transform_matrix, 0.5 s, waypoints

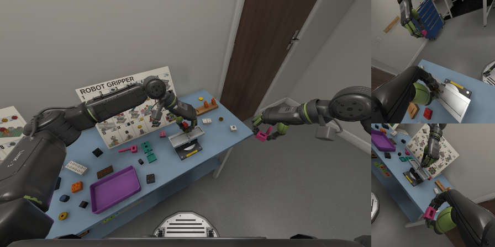R 386 -282 1016, 1 0 -100, 66 75 1, 27, tips 15 26 124, 23 69 125, 6 68 125, -10 43 56, -22 41 51. L 455 -4 962, 0 0 -100, 1 100 0, 3, tips 15 -38 124, 23 -55 125, 6 -56 125, -10 -43 57, -22 -42 52. Base. Head 0 49. Camera 101 -2 1402, 66 0 -75, 0 -100 0
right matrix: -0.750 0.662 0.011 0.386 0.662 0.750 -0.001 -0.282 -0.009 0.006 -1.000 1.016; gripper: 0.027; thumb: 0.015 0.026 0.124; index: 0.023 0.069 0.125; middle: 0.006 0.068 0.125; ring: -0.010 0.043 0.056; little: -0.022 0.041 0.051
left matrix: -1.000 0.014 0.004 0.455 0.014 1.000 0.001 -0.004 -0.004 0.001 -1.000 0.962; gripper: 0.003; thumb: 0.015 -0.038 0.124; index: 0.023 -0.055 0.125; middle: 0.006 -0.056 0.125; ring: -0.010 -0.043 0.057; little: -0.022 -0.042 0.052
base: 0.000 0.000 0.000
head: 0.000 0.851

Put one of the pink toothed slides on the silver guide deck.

right matrix: -0.750 0.662 0.018 0.386 0.662 0.750 -0.003 -0.282 -0.015 0.010 -1.000 1.016; gripper: 0.013; thumb: 0.018 0.052 0.115; index: 0.022 0.054 0.121; middle: 0.005 0.055 0.120; ring: -0.010 0.044 0.055; little: -0.021 0.041 0.052
left matrix: -1.000 0.014 0.012 0.453 0.014 0.999 -0.033 -0.004 -0.012 -0.033 -0.999 0.956; gripper: 0.000; thumb: 0.015 -0.043 0.123; index: 0.023 -0.053 0.124; middle: 0.006 -0.053 0.124; little: -0.021 -0.042 0.051
head: -0.002 0.850
